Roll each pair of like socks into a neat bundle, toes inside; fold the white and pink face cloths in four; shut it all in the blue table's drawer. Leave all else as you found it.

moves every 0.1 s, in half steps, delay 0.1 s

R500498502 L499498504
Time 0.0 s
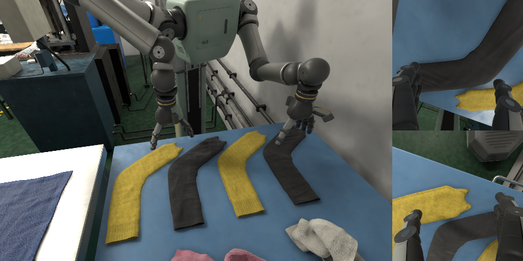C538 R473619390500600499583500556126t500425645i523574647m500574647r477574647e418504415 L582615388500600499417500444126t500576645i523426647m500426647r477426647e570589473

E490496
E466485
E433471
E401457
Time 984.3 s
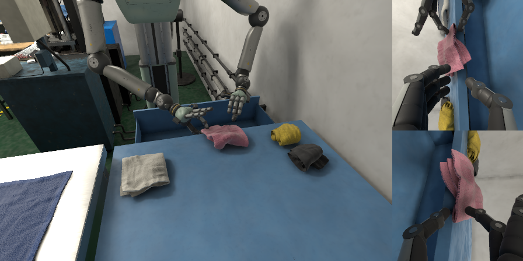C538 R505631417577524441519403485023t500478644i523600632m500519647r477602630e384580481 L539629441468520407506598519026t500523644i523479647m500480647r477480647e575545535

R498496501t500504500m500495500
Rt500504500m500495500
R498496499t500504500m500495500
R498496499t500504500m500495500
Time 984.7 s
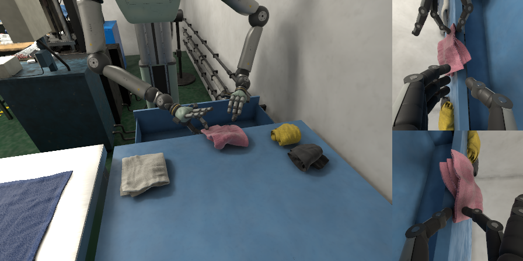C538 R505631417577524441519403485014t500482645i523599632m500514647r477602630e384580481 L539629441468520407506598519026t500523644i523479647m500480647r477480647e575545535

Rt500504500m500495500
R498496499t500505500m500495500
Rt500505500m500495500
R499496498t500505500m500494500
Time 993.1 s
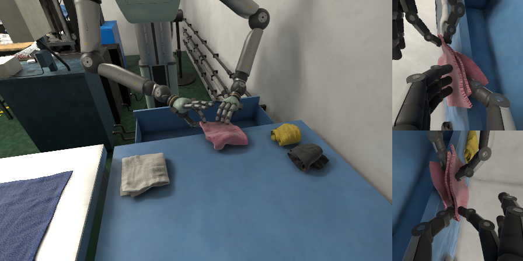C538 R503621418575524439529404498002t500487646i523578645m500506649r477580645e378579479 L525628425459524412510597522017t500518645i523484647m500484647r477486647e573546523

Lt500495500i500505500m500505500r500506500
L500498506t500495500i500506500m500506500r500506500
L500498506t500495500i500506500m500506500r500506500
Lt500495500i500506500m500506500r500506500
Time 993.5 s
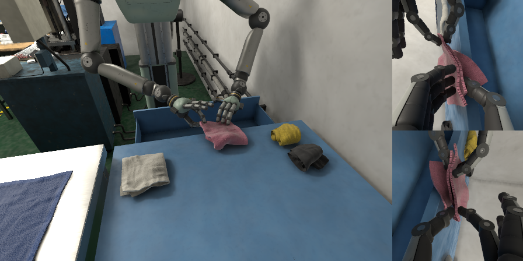C538 R503621418575524439529404498002t500487646i523578645m500506649r477580645e378579479 L526628426459524412510597522007t500513645i523489647m500489647r477493647e573546524

L499500504t500494499i500506499m500507499r500507499
Lt500494499i500506499m500508499r500505499
Lt500498499i500506499m500506498
Li500506500m500504498
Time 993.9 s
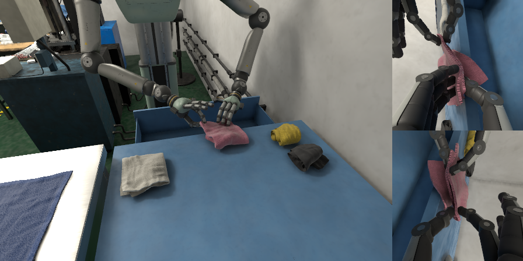C538 R503622419575524439529404498002t500487646i523578645m500506649r477580645e378579479 L526628426459524412510597522004t500513646i523495647m500491649r477498647e573546524

Lt500492497i500503499m500507497r500504499
Lt500482492i500506496m500512495r500508496
Lt500475487i500510494m500516493r500512494
Lt500474485i500511494m500518492r500513493
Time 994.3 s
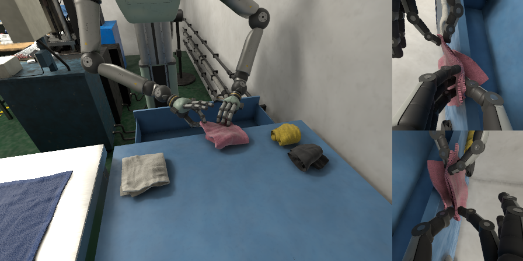C538 R503622419575524439529404498002t500487646i523578645m500506649r477580645e378579479 L526628426459524412510597522003t500511646i523498646m500491648r477500646e573546524

Lr500511494
Lt500476486r500509495
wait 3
Rt500517492m500474486
Rt500520490m500471483
Rt500522489m500468480
Rt500525487m500464476 Li500494500r500494500
Rt500527485m500461472
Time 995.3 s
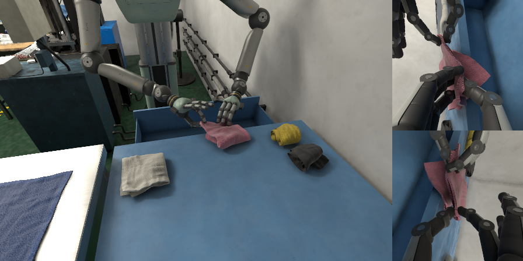C538 R503622418575524439529404498002t500487646i523578645m500506648r477580645e378579479 L526628426459524412510597522002t500509645i523502644m500491648r477504645e573546524

Li500494500r500494500
Rt500523488i500499500m500467479 Li500493500r500494500
Rt500517493i500498501m500475487r500499500 Li500492501r500494500
Rt500515494m500478489 Li500492501r500493500
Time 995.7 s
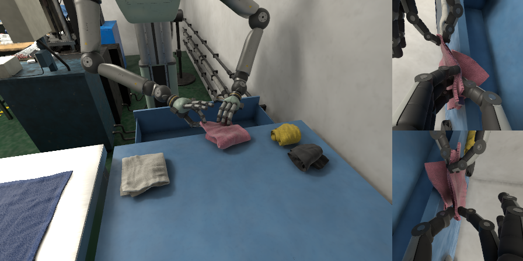C538 R503621418575524439529404498001t500487646i523577645m500506648r477580645e378579479 L526628426459524412510597522000t500507644i523494644m500489648r477496645e573546524

Li500491501r500492500
Ri500500499r500498500 Li500491502r500492501
Ri500501499 Li500490501r500491501
Li500490501r500490501
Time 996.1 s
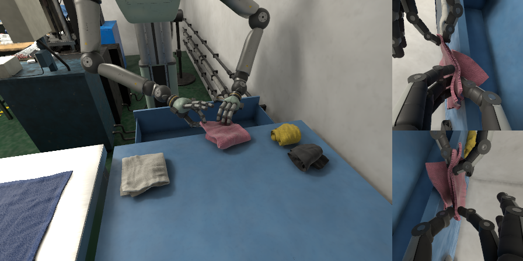C538 R503621418575524439529404498002t500487646i523576646m500506648r477578645e378579479 L526628426459524412510597522000t500507644i523484646m500489649r477487645e573546524

Li500490500r500490501
Rr500501500 Li500490500r500490501
Li500491501r500490501
R496494501502500499500 L496492499501500498500r500490500
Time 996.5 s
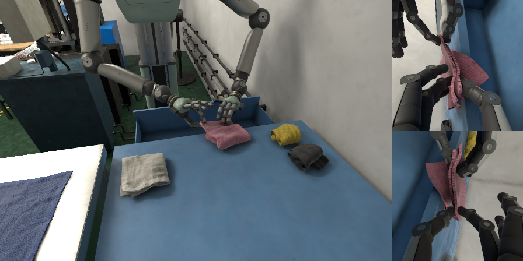C538 R503621418575524439529404498002t500487646i523577645m500506648r477578645e378579479 L526628426459524412510597522000t500507644i523472646m500489649r477476646e573546524

R491486502504502499500 L493478496502500499500i500496500
R487482501507502498500 L491468495502500499500
R487482501509502498500 L491464493502500499500r500498500
R487480501509502498500 L491464493503500497500
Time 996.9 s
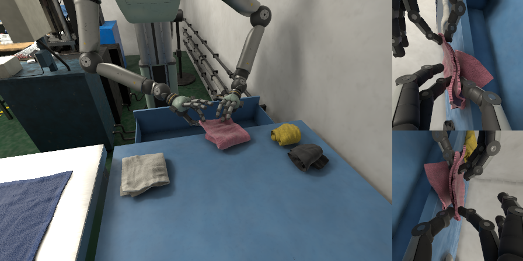C538 R501619418575526439528404494002t500487646i523577645m500506648r477578645e375578479 L525624425459526412511597523000t500507644i523467647m500489649r477468646e576542525

R487476501507502498500 L489464495505502497500
R485474500507502498500 L491464495
R487472501508504500500 L488462497505500497500
R488470499508504502500 L486464498507500498500
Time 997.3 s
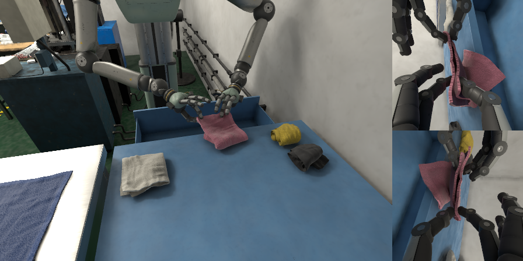C538 R499614418574529440527405488002t500487646i523577645m500506648r477578645e371578478 L523617424459529413512596526000t500507644i523467646m500489649r477468646e579536526

R486468498508502502500 L486464498507500498500
R486466498508502502500 L486464498505500497500
R488468499506504502500 L488466499505500497500
R486468498506504502500 L488464497507500498500
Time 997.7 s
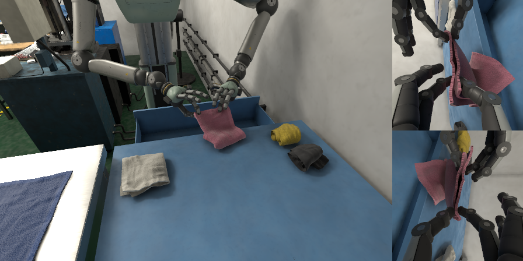C538 R496608418572534440529406481002t500486646i523577645m500506648r477578645e368577477 L521609423460533414514594530000t500507644i523467646m500489649r477468646e582530528

R485470500508502502500e487492486 L488464497507500496500
R485468500508502502500e488490484 L486464496505502495500e509474498
R488468499508504502500 L488466499505502497500e509474498
R488466499505504504500 L488464499507500498500
